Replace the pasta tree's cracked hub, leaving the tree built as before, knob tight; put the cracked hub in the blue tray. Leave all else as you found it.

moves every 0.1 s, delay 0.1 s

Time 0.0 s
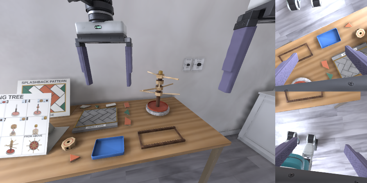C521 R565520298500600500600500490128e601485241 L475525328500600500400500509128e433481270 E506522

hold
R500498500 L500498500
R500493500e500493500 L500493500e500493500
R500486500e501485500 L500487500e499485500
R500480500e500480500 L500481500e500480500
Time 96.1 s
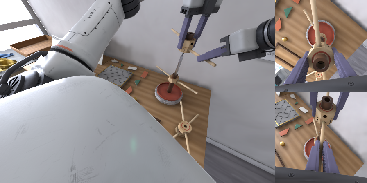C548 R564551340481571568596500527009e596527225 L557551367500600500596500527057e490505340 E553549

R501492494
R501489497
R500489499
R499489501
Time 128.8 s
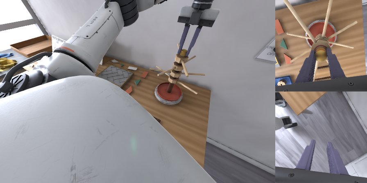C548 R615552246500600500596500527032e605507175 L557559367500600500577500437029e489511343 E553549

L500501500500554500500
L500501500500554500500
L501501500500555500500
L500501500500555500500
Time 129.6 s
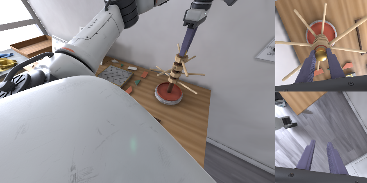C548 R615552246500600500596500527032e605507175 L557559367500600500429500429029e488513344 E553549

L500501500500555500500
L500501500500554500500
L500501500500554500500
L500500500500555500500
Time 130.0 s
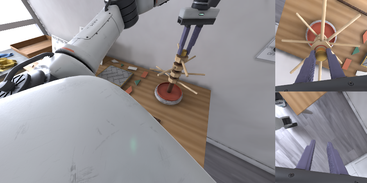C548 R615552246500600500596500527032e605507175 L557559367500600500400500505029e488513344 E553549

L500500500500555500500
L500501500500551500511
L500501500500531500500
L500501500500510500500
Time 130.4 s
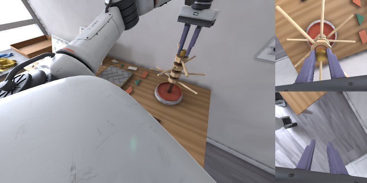C548 R615552246500600500596500527032e605507175 L557559367500600500432500573029e488514344 E553549

hold
L500500501500500500500
hold
hold
L501500500500477500500
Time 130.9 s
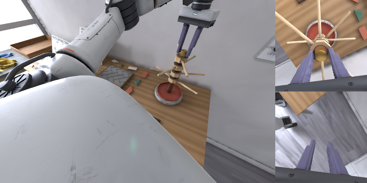C548 R615552246500600500596500527032e605507175 L557559367500600500434500575040e488514344 E553549

L501500500500453500500
L500499499500446500500
L500499500500446500500e498495499
L500500500500445500500
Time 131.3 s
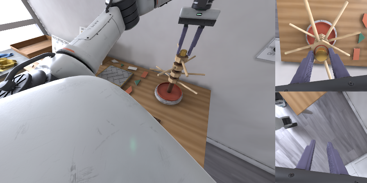C548 R615552246500600500596500527032e605507175 L557559367500600500402500520040e489514344 E553549

L500500500500445500500
L500500500500446500500
L500500500500446500500
L500500500500446500500
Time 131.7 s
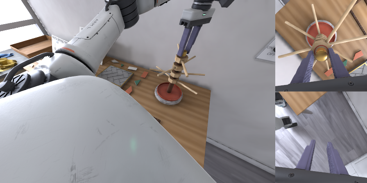C548 R615552246500600500596500527032e605507175 L557559367500600500420500440040e489513344 E553549

L500500500500445499500
L500500500500445499500
L500500500500446500500
L500500500500446500500
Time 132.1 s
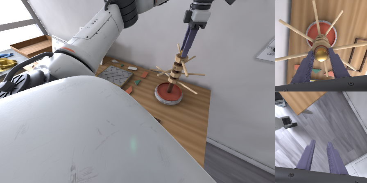C548 R615552246500600500596500527032e605507175 L557560367500600500491500400040e488512344 E553549

L500500500500446500500e499495498
L500500500500446500500
L500499500500445500500
L500500500500445500500
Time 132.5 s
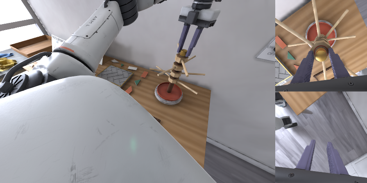C548 R615552246500600500596500527032e605507175 L557559367500600500567500426040e488510343 E553549

L500500500500446500500
L500500500500446500500
L500500500500446500500
L500500500500445500500
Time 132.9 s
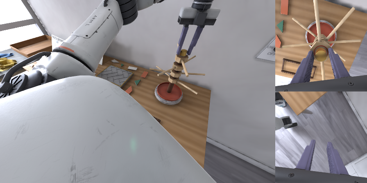C548 R615552246500600500596500527032e605507175 L557559367500600500600500500040e488510343 E553549

L500500500500445500500
L500500500500446500500e499494498
L500500500500446500500
L500500500500446500500
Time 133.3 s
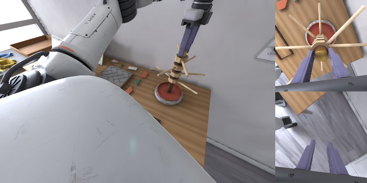C548 R615552246500600500596500527032e605507175 L557559367500600500567500575040e488508342 E553549

L500500499499449500500
L500500500500469500500
L500500500500490500500
hold
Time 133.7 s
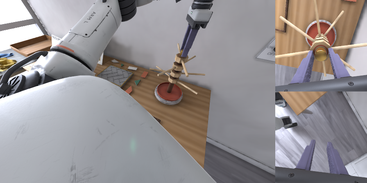C548 R615552246500600500596500527032e605507175 L557559367500600500514500599040e487507342 E553549

L500500500500500500460
hold
hold
hold
hold
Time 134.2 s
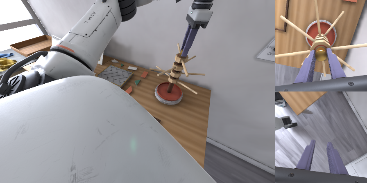C548 R615552246500600500596500527032e605507175 L557559367500600500514500599029e487507342 E553549

hold
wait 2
L500500501500523500500
L500500501500546500500
L500500501500554500500
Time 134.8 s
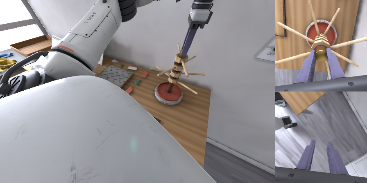C548 R615552246500600500596500527032e605507175 L557559367500600500537500593029e487507342 E553549

L500500501500554500500
L500500501500554500500
L500501501500555500500
L500501501500555500500
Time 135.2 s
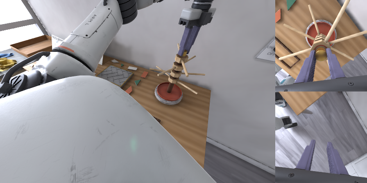C548 R615552246500600500596500527032e605507175 L557559367500600500589500545029e488509343 E553549

L500501501500554500500
L500501501500554500500
L500501501500554500500
L501500501500554500500e500499499
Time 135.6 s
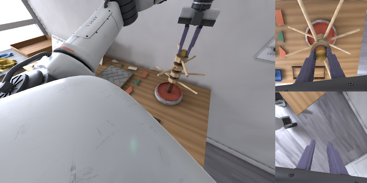C548 R615552246500600500596500527032e605507175 L557559367500600500589500454029e488511343 E553549

L501500501500555500500
L501500501500555500500
L501500501500554500500
L501500501500554499500
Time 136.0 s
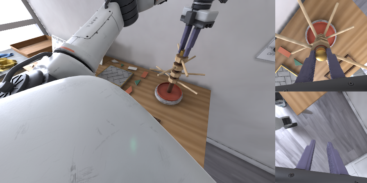C548 R615552246500600500596500527032e605507175 L557559367499600500526500403029e488511343 E553549

L501500501500555499500
L501500500500555500500
L501501500500554500500
L501501500500554500500
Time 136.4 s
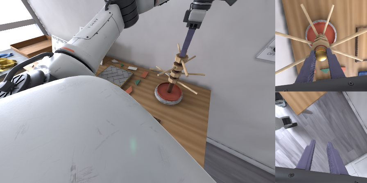C548 R615552246500600500596500527032e605507175 L557559367500600500446500416029e488512344 E553549

L501501500500555500500
L501501500499555500500
L501501500499555500500
L500500500500555500500
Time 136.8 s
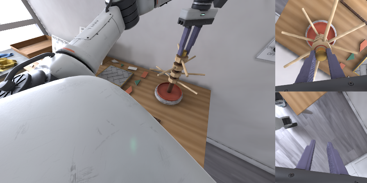C548 R615552246500600500596500527032e605507175 L557559367500600500401500484029e489513344 E553549

L500500500500554500500e499499500
L500500500500554500500
L500500500500551500511
L500500500500532500500
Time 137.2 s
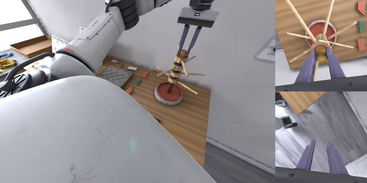C548 R615552246500600500596500527032e605507175 L557560367500600500421500562029e489514344 E553549

hold
hold
hold
hold
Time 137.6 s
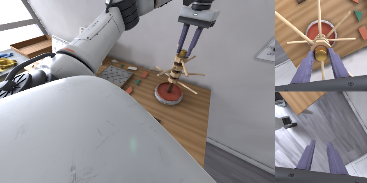C548 R615552246500600500596500527032e605507175 L557560367500600500434500575040e489514344 E553549

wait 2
L500500500500477500500
L500500500500454500500
L500500500500446500500
L500500500500446500500
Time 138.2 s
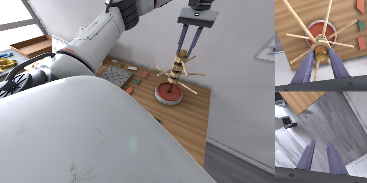C548 R615552246500600500596500527032e605507175 L557560367500600500412500548040e489514344 E553549

L500500500500446500500
L500500500500445500500e498496499
L500500500500445500500
L500500500500446500500
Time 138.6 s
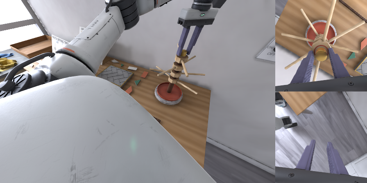C548 R615552246500600500596500527032e605507175 L557560367500600500405500467040e488513344 E553549

L500500500500446500500
L501500500500446499500
L500500500500446499500
L500500500500445500500
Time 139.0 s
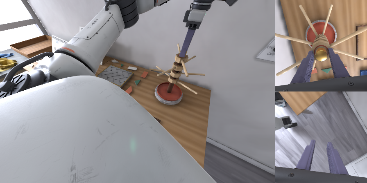C548 R615552246500600500596500527032e605507175 L557560367500600500460500408040e488512344 E553549

L500500500500445500500
L500500500500446500500e499495499
L499500500500446500500
L500500500500446500500
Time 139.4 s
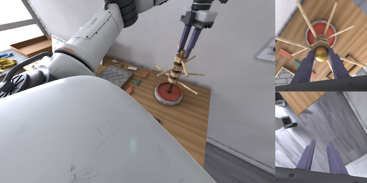C548 R615552246500600500596500527032e605507175 L557560367500600500541500409040e488511344 E553549

L500500500500445500500
L500500500500445500500
L500500500500446500500
L500500500500446500500
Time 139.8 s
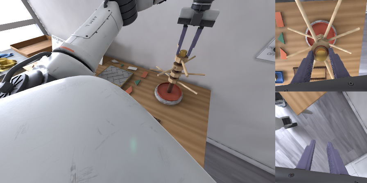C548 R615552246500600500596500527032e605507175 L557560367500600500592500460040e488510343 E553549

L500500500500446500500
L500500500500446500500
L500500500500445500500e502494498
L500500500500445500500
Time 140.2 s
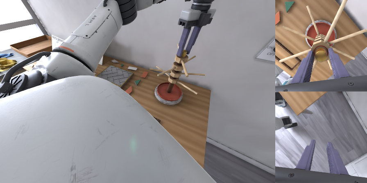C548 R615552246500600500596500527032e605507175 L557560367500600500587500550040e487510343 E553549

L500500499499446500500
L500500500499450500500
L500500500500469500500
L500500500500489500500
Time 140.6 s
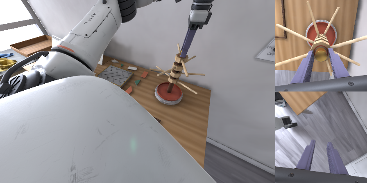C548 R615552246500600500596500527032e605507175 L557560367500600500523500597040e487508342 E553549

L500500500
L500500500500500500460
hold
hold
hold
